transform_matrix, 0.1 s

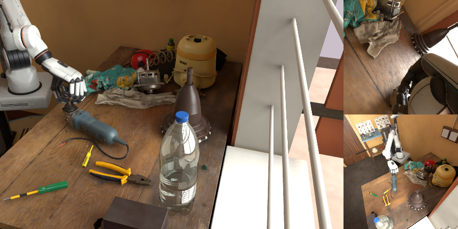R 374 -487 823, -5 -27 -96, 99 -12 -1, 0, tips 24 55 155, 27 77 157, 9 62 103, -14 57 91, -30 56 82. Base. Camera 589 -1586 1511, 14 81 -56, 99 -15 3
matrix: 0.113 0.993 -0.046 0.374 0.954 -0.121 -0.274 -0.487 -0.277 -0.013 -0.961 0.823; gripper: 0.000; thumb: 0.024 0.055 0.155; index: 0.027 0.077 0.157; middle: 0.009 0.062 0.103; ring: -0.014 0.057 0.091; little: -0.030 0.056 0.082
base: 0.000 0.000 0.000

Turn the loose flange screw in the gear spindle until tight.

matrix: 0.301 0.948 -0.100 0.373 0.910 -0.317 -0.267 -0.486 -0.285 -0.011 -0.959 0.822; thumb: 0.026 0.062 0.152; index: 0.027 0.072 0.154; middle: 0.009 0.062 0.098; ring: -0.014 0.057 0.087; little: -0.029 0.057 0.078
